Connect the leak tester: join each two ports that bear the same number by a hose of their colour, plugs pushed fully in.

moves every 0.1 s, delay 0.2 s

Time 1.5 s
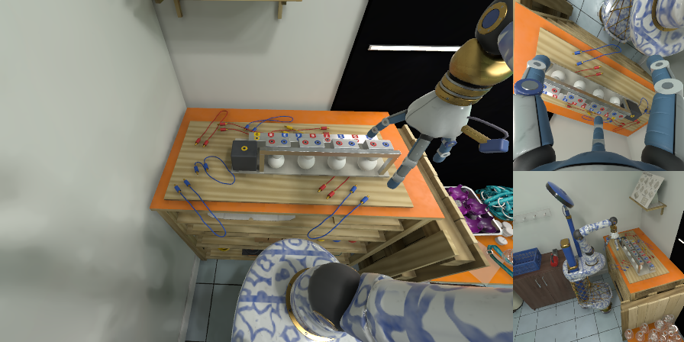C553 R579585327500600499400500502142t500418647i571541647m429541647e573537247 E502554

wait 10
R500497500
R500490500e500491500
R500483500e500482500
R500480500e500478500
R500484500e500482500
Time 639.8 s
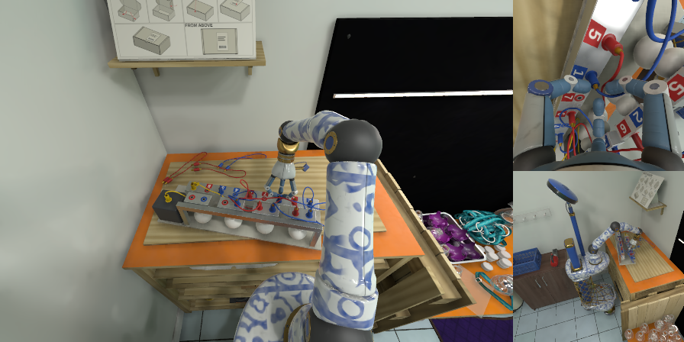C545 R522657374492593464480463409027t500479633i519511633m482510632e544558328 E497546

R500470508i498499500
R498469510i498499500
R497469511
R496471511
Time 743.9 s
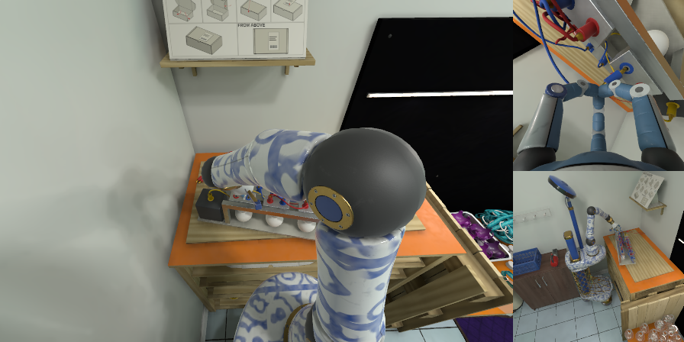C545 R496632367528579555405530505000t500494635i505504634m493504636e523534285 E497546

R497499495493500503500
R496499493491500505500
R495499492489500506500
R496499492488500506500
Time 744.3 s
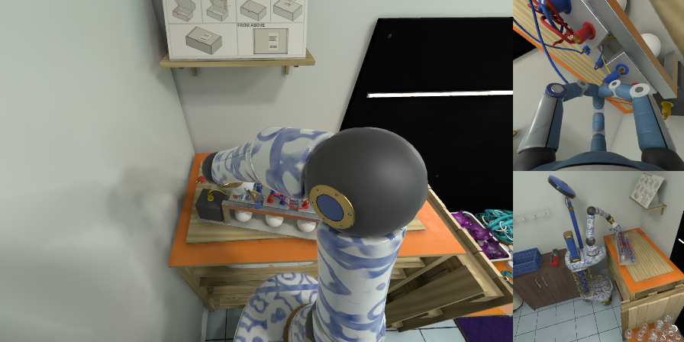C545 R495632365525584548404527502000t500494635i505504634m493504636e525534284 E497546

R496500493489500506500
R497501495493500504500
hold
hold
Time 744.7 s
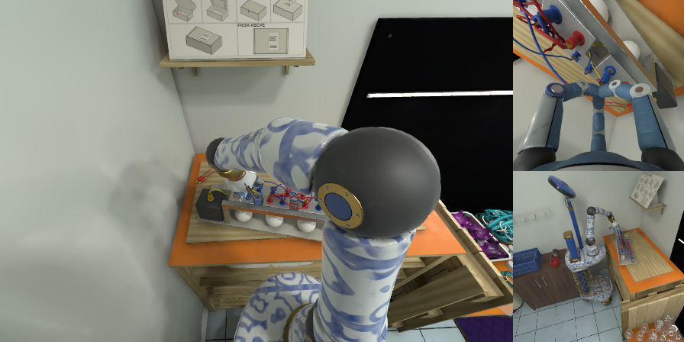C545 R493631361518592534402519499000t500494635i505504634m493504636e526533284 E497546

hold
hold
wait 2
R500504500
R500508501
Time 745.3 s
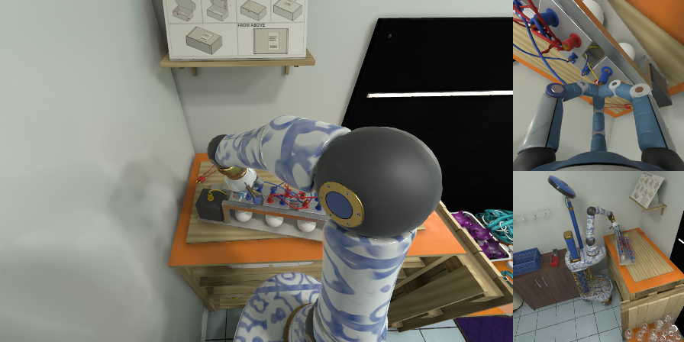C545 R493631361517593533402519499000t500494635i505504634m493504635e526533284 E497546

R501512502
R501514502
R501513502
R502513501
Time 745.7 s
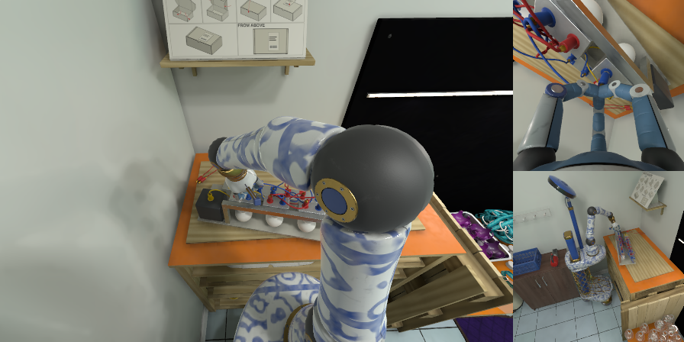C545 R493634362517593533402519499000t500494634i504504634m493504635e526534286 E497546

R502514502
R501512502
R501512501m514492490
R501513502
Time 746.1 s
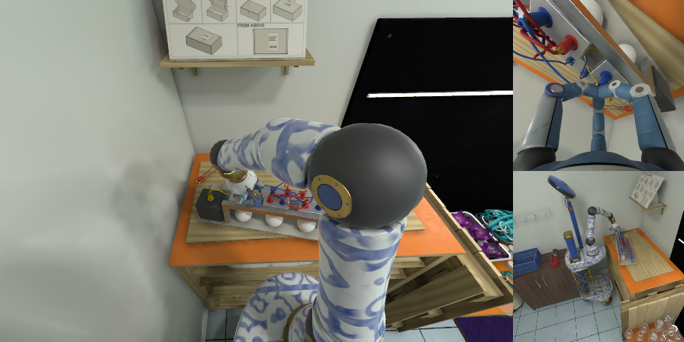C545 R493635362517593534402519499000t500494634i504504633m493504635e525534288 E497546

R501514502
R501515502
hold
Ri490493492
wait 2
R500505502
R501508502m513493491
R501506502t500506496i495496495m508495493
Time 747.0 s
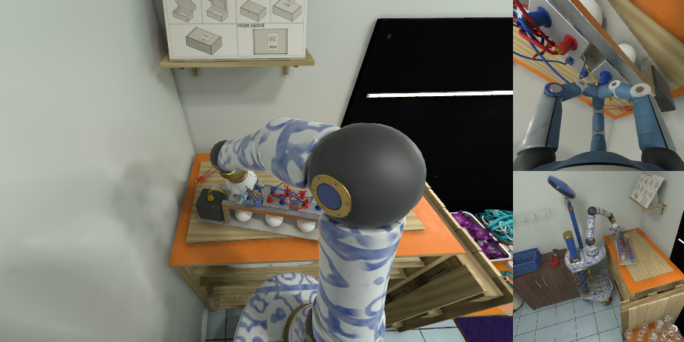C545 R493635362517593533402518499000t500493634i504503633m493504634e525534287 E497546

R501501500t500495498i505502498m498501497
R500500501t500488499i511505499m491505498
R500500500t500487501i513506501m490506500
R500499500t500492501i512506502m492505501
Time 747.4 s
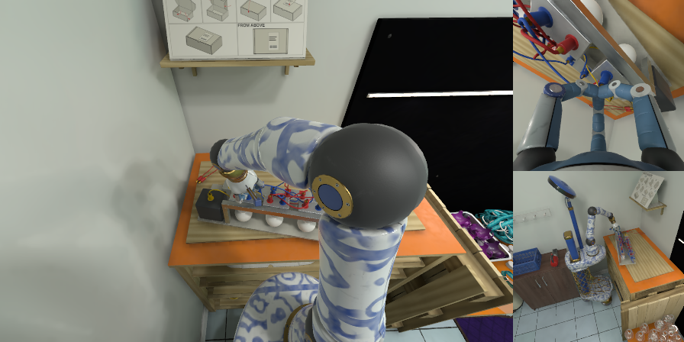C545 R493635362517593533402519499001t500491632i506504631m492504632e526534287 E497546

R500496500i505503501m497502500
R499489498t500500499i501501500
R497482499501500501500
R488479512503504507500
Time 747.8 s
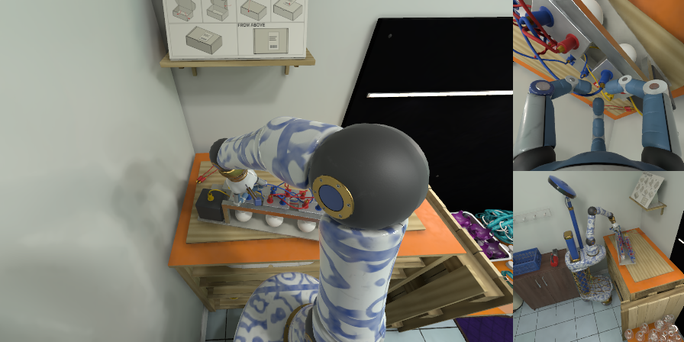C545 R493634362517593533402519499023t500480633i518510633m483510632e526534285 E497546

R478480528505507514500
R472489541507510519500
R469498548507512521500
R468507551507512519500
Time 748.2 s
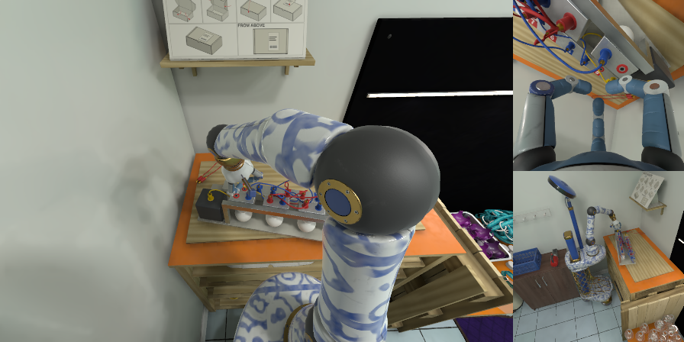C545 R486625370507593537400505507023t500481632i517510632m484509632e526535288 E497546

R468514552507511515500
R469522549506511509500
R471529547505511505500
R471533546504510502500
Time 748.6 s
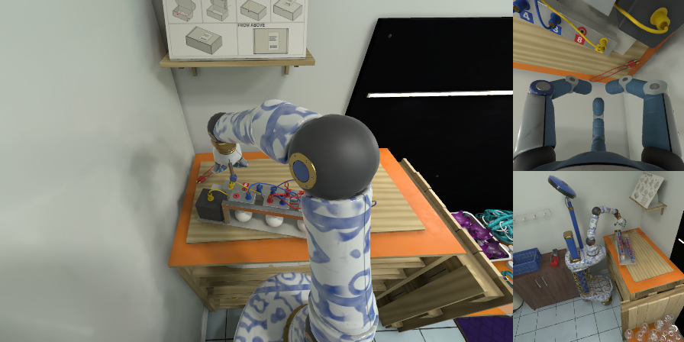C545 R472629391492589545405480524023t500481632i517510632m484509632e518542304 E497546

R472535544504510501500
R472536544505510500500
R473536544506510500500
R476536540505509500500
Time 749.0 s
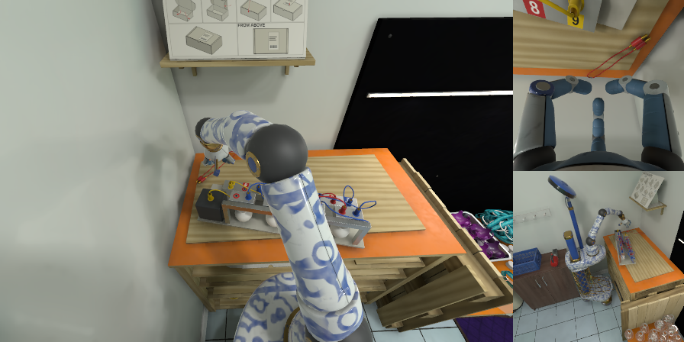C545 R459643411498587550411476538023t500481632i517510632m484509632e502561320 E497546

R480535533504507500500
R486534524504504501500
R492531515503502501500
R496527508
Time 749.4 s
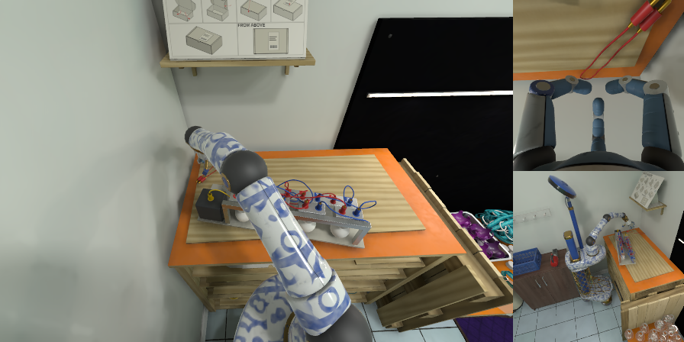C545 R450658427504584554416474547023t500481632i517510632m484509632e492584330 E497546

R497524505
R498518504
R499512502
R500505501
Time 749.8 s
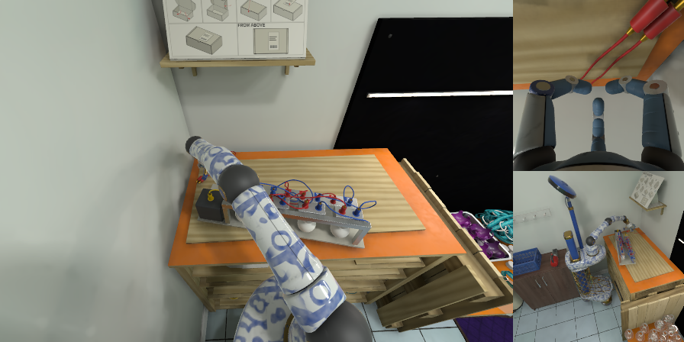C545 R448670431505583555416473548023t500481632i517510632m484509632e490594333 E497546

hold
hold
hold
hold
hold
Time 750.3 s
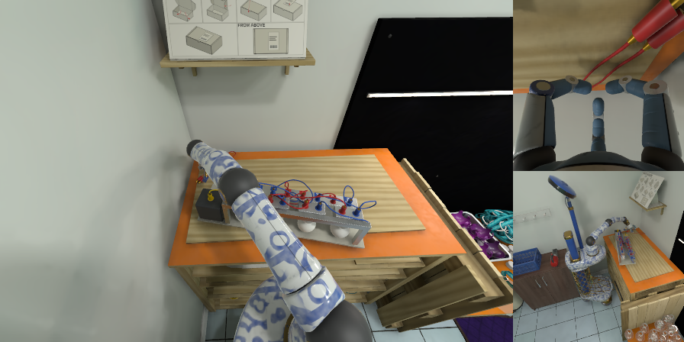C545 R448672431504583555416473548023t500481632i517510632m484509632e490595333 E497546

hold
R500501500
R500504499
R501505499
R501505500
R500505500
R500505499501501500500
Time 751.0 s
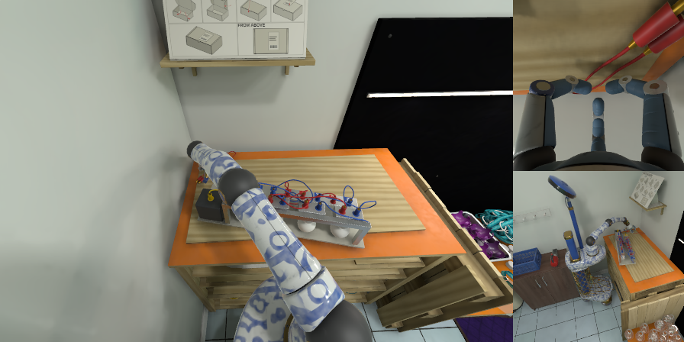C545 R448673431504583555416473548023t500481632i517510632m484509632e490596333 E497546

R501505499
R501506499
R501506500
R500505500
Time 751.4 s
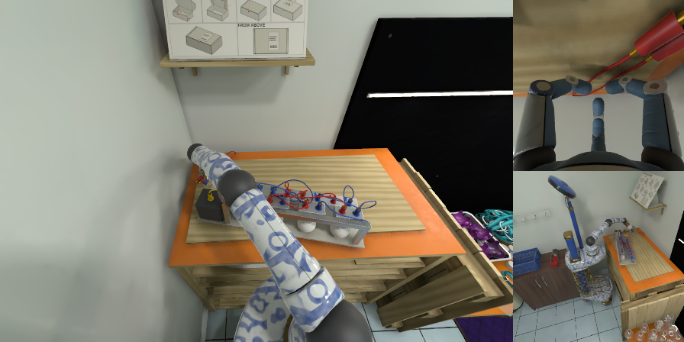C545 R448676431505583556417472548023t500481632i517510632m484509632e489596333 E497546

R500505500
R500504500
R500503500
R500500500
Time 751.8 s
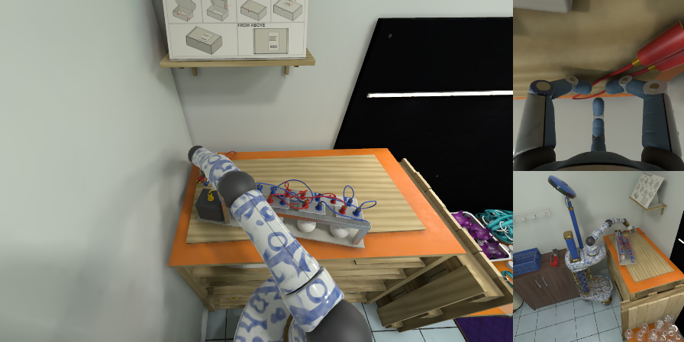C545 R448678431505583556417472548023t500481632i517510632m484509632e489598333 E497546

Ri500499501
hold
hold
hold
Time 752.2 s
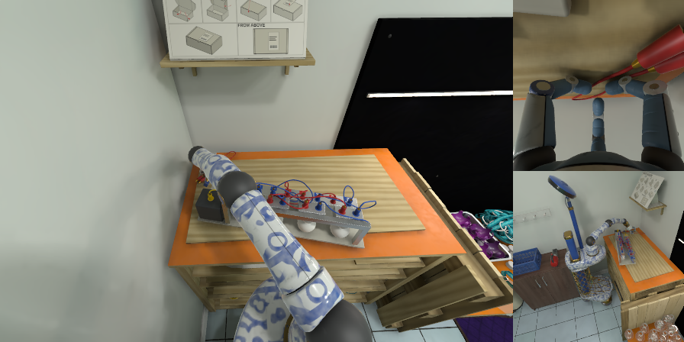C545 R448678431505583556417472548022t500481632i516510632m484509632e489598333 E497546

hold
R501500500t500503500i497498500m503499500
Rt500505500i496497500m504498500
R501500500500500500500i495497499
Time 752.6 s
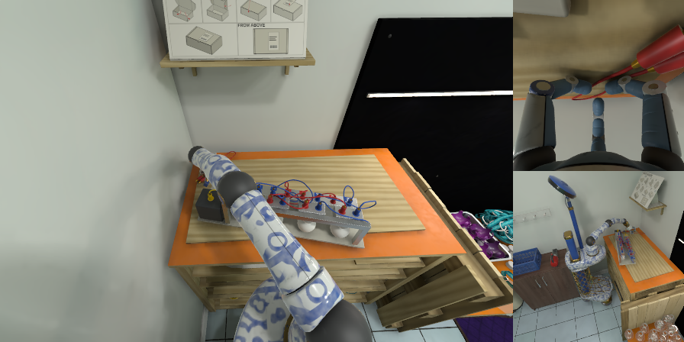C545 R448678431505583556417472548022t500481632i516510633m484509632e489597333 E497546

Rt500499500i499499499m500499500
R500500500t500501499i496497497m503498498
Rt500502500i499499500m502499500
Rt500501500i498499499m502499499
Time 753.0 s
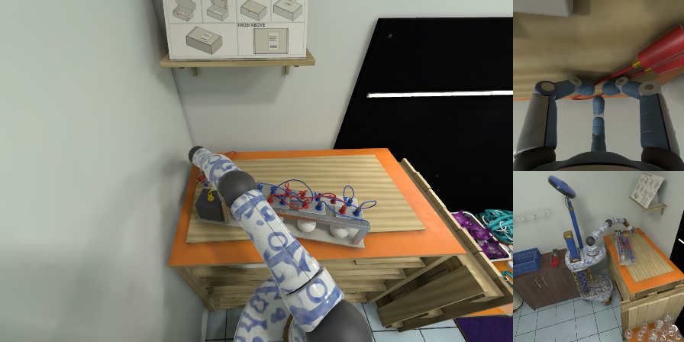C545 R448678431505583556417472548015t500484632i513508632m487508632e489597333 E497546

Rt500503498i495497497m505497497
Rt500500501i500499500m501500500
R500500500t500502499i498498499m503499499
R500501500t500499501i502501502m498501502
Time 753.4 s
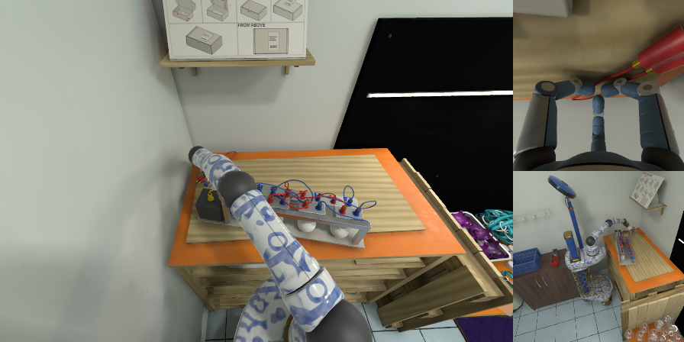C545 R448678431505583556417472548007t500487631i509505630m491505630e489597333 E497546

Rt500500501i502502502m498501502
R500501500t500502501i499500502m501499502
Rt500504501i497498501m503498501
Rt500505500m504497500
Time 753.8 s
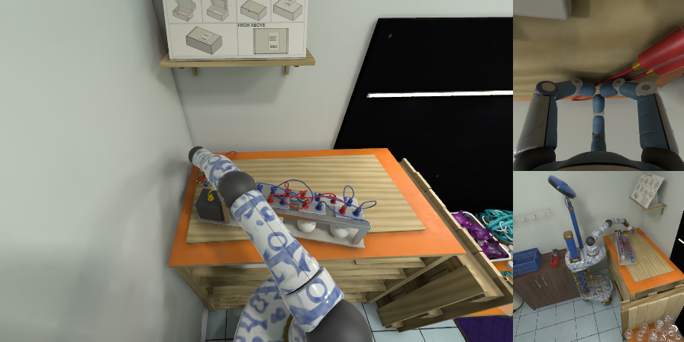C545 R448678431505583556417472548009t500487632i510506632m490506632e489598333 E497546

Rt500505500i496497500m504497500
Rt500505500i496498500m504497500
Rt500505500i495497500m505497500
R500499500t500506499i494497499m506497499
